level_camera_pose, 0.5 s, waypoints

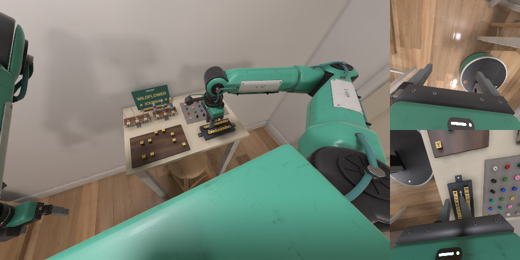R 68 452 378, 1 100 0, -35 0 94, 24. L -503 527 16, 0 100 0, 91 0 41, 110. Base. Head -24 53. Camera 560, 0 80 60, 100 0 0
R517613344501600500465500594024 L374632254500600500591500541110 B500500500 E500500

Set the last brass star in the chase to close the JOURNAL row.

R517604344501600500466500594024
